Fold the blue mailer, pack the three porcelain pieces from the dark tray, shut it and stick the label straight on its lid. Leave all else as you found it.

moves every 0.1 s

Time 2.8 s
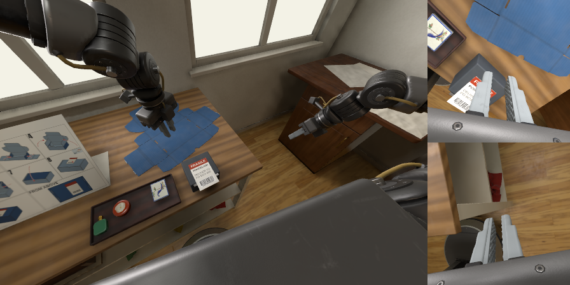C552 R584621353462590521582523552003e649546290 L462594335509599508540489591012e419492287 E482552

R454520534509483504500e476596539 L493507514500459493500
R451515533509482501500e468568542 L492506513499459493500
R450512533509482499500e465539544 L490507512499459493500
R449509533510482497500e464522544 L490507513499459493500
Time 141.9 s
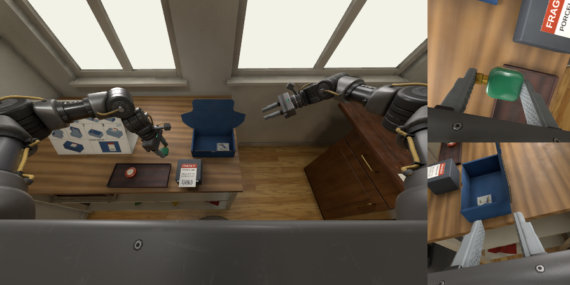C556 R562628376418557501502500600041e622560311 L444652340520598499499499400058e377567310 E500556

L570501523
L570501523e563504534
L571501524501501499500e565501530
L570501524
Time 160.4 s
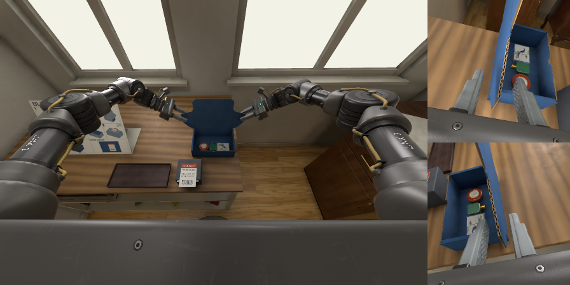C556 R536639383418557500501501600021e603570321 L466639383582557498498499400040e401574323 E500556

hold
hold
hold
hold
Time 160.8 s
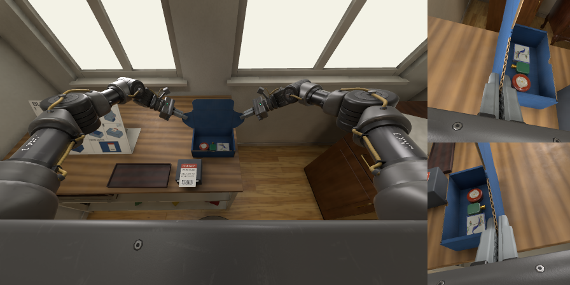C556 R536639383418557500501501600002e603570321 L466639383582557498498499400003e401574323 E500556

hold
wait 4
R499499499 L499499500
hold
hold
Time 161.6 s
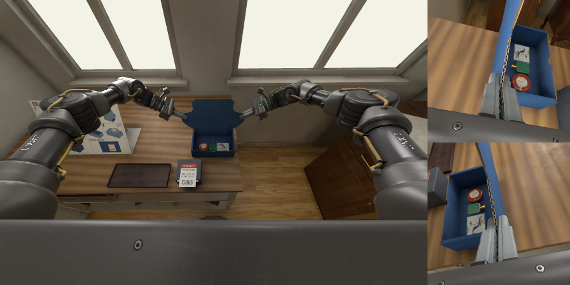C556 R536639383418557500501501600002e603570321 L465639383582557498498499400002e401574323 E500556

L499499500
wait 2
R499500496501511499500 L501501495500489501500
R499501492501521499500 L501501492500478501500
R497500488501529500500 L502500488501471501500e441535454
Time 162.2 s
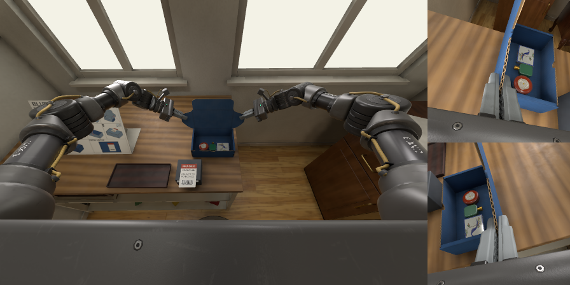C556 R536639382419558511513500599002e611572316 L465639382581558509511499401003e392578316 E500556

R496500489501531501500e541519467 L503500488501469499500e455531457
R495500491500532501500 L504500491500468499500
R495499493500532501500 L506500492500468499500
R494499492500531501500 L506500492500469499500
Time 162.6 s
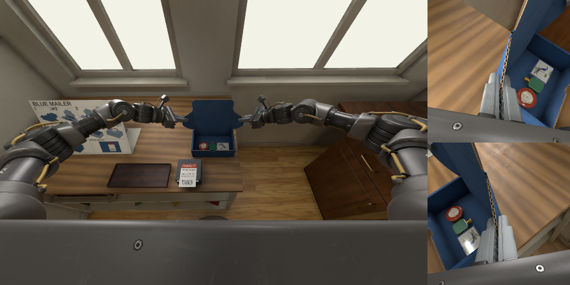C556 R534639378431558544553499585002e624579305 L466639379570558542551501414002e378589302 E500556

R493500492500531501500 L507500491500469499500
R492500493500531501500 L507500492500469499500
R491501494500531501500e484518505 L508501493499469499500
R491500496500530501500 L509501495500469499500
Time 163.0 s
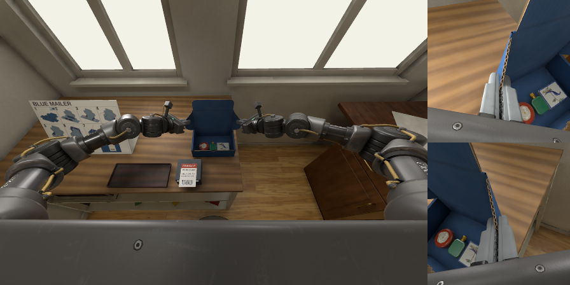C556 R532638375455557569583499555002e622586303 L469638376547557567582501442002e379598298 E500556

R491501497500530501500 L510501496500469499500e529523507
R490501498500531501500 L510500497500469499500e535521510
R490500498500532500500 L510500498500469499500e540516515
R489500499500531500500 L510500498500469500500e543507521
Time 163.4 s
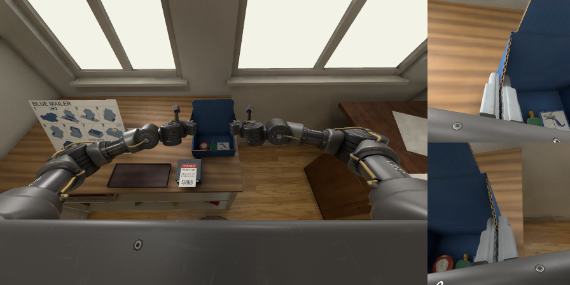C556 R528638374487557581599500516002e608596308 L472638374515557581598500481002e392606301 E500556

R490501500500530500500 L510500499500470500500
R493501500500521500500 L507500499500479500500
R497500499500510500518 L504500499500491500518
R503500498500491500500 L497500498500509500500
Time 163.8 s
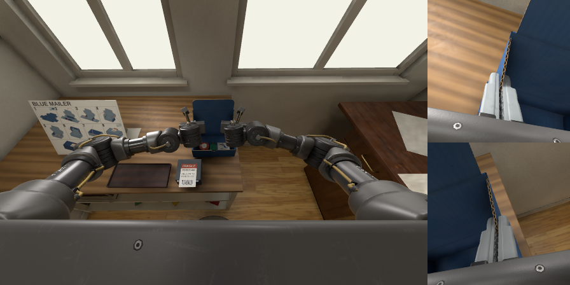C556 R526638374511557581599500487002e593606308 L475639374492557582599500510002e405605309 E500556

R508499496500475500500 L490500496500525500500e460509472
R515500493500466500500 L483499492500534500500e444506462
R520500489500463500500 L479499489500538500500e439492464
R524501487500462500500 L476500487500539499500
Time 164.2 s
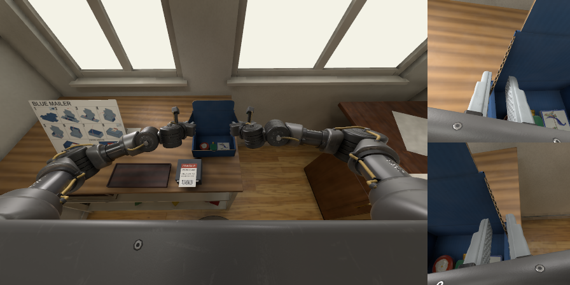C556 R529638372486557581598499518021e614591307 L471638372517557580598500479021e387606297 E500556

R526500486500462501537 L474501487500539499537
R524499494502462503500 L476500494502538497500
R521498503504463505500 L479498505504537495500
R517498512505463507500e516485490 L482498515505537492500
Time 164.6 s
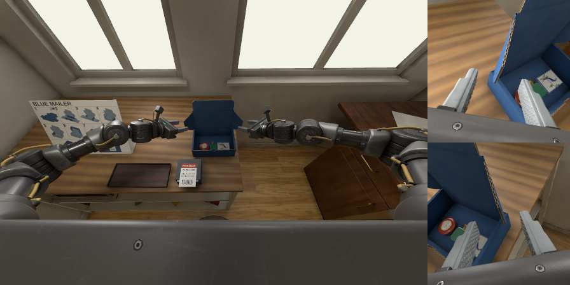C556 R539638370444554562574500567058e632581297 L461638370560554559571499429058e369595290 E500556

R516498517506464508500e502488503 L484498519506537491500
R513498520506465509500 L489497520506535489500
R508497520505466509500 L496496520505533487500
R502496518503469508500 L501496518504529486500e542482550
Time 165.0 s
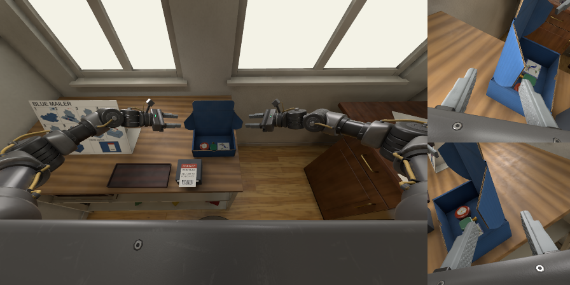C556 R545638376416543532536500593058e629578301 L456638377587541528531499405058e375590299 E500556

R497496517502475507500 L504496516503523487500e547482549
R494497515501479506500 L504497515502519489500e554486544
R491497512500482505500 L507496512501516490500e561496536
R484497507500488502500 L514496507501511491500
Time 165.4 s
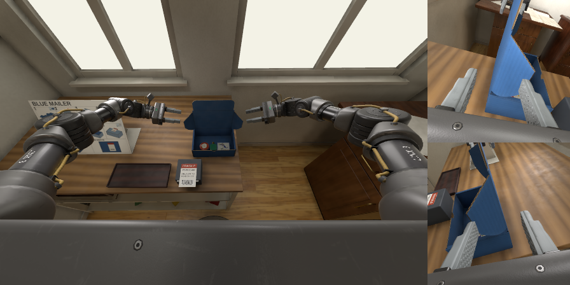C556 R543636382406535505505500600057e611578314 L458636383597525503503499400058e395584316 E500556

R476498503 L524498501501505492500
R471499500 L529500498500501492500
R470499498 L530500498500499492500
R470500498 L530500498
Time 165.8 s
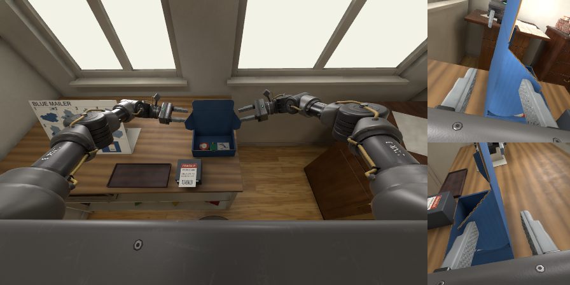C556 R534636383406535501501500600058e604579318 L466636383599516498498500400058e406589319 E500556

R470501498 L530500499500499497500
R470501498 L530500498
R472500498500500500460 L527501497500500499460
R481499498500500501460 L519500497500500500460
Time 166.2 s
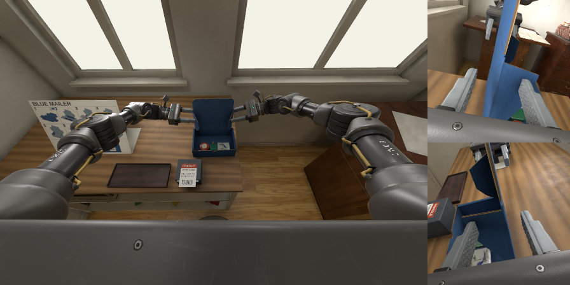C556 R522636382406535500501500600054e600580319 L479636382599512499499500400057e409591319 E500556

R493499500500501500460 L509500499500500500460
R500500500500501500460 L502500500
hold
L499500500500500500460
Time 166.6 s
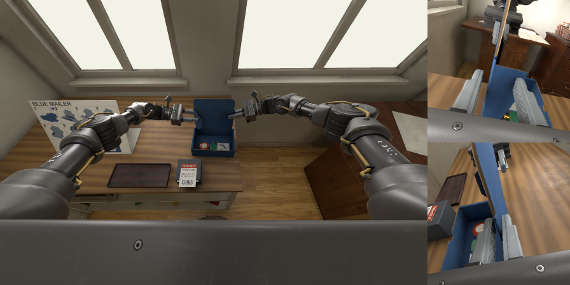C556 R520636382406535501501500600010e599580320 L481636382599512498498500400042e409591319 E500556

L499500500500500500466
hold
hold
hold
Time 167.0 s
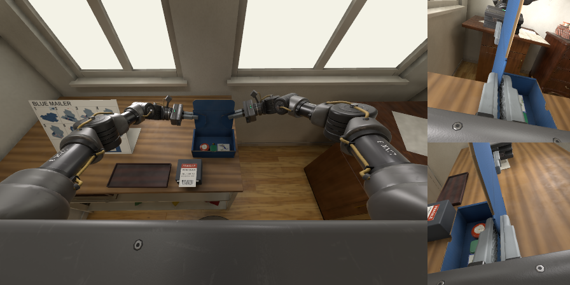C556 R520636382406534500500500600006e599580320 L481636382599512498498500400005e410591319 E500556

hold
hold
R500501495508501500500 L501501493507499500500
R500502488515501500500e525499489 L501501487514499500500
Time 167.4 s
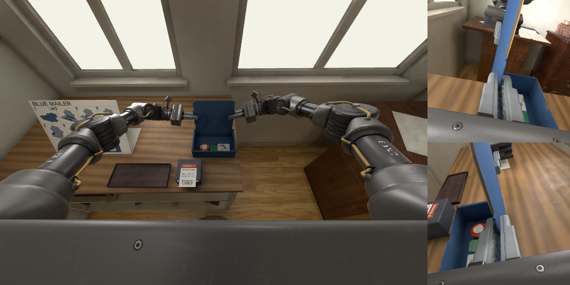C556 R520636381406534501500495600006e600580319 L481636381599512499499505400005e408591318 E500556

R500503483520502500500 L500502482519500500500
R500504482520502500500 L500503481520500500500
R500505483520501500500 L500504482520500499500
R500506484520501501500 L500506483520500499500
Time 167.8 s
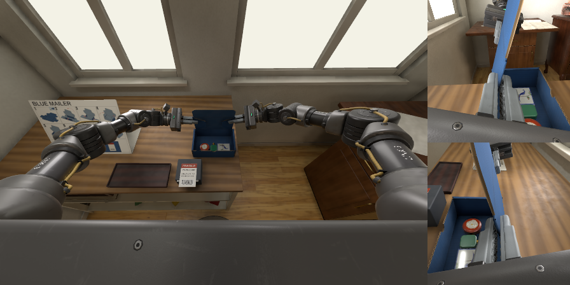C556 R520637374406533511500468595006e610580314 L481637374599512502498532405005e397594312 E500556

R500507484520501501500 L500507483519500499500
R500508484519501501500 L500508483519500499500
R500510485519501501500 L500509483519500499500
R499511485519501501500 L500510484519500499500
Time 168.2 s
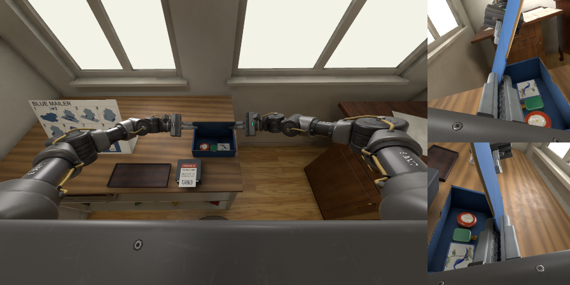C556 R520640369406530518500447585006e616583310 L481640369599511505499553415005e391597307 E500556

R499512486519501501500 L500512485519501499500
R499512487519501501500 L500512486519501499500
R500513488519501501500e502515491 L500513487519501499500
R500513489518501501516 L500513488518500499500
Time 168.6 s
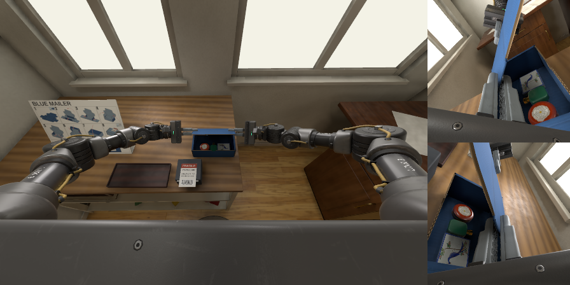C556 R520645363407524526499425566006e618588305 L480645363599509508499575434005e389600304 E500556

R500509493512501501500 L500509492511500499500
hold
hold
L500500499
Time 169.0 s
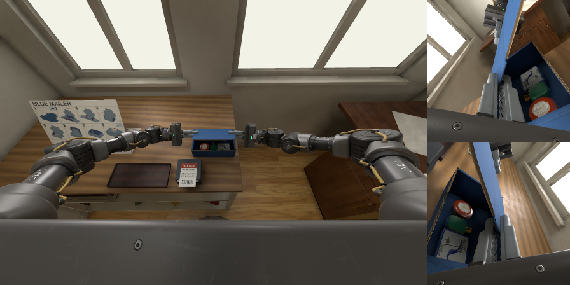C556 R520647361407522528499420560007e618590304 L480647362599508509499580440005e388601303 E500556

hold
hold
R499499500500500501500 L500500499500501499500
R501499500
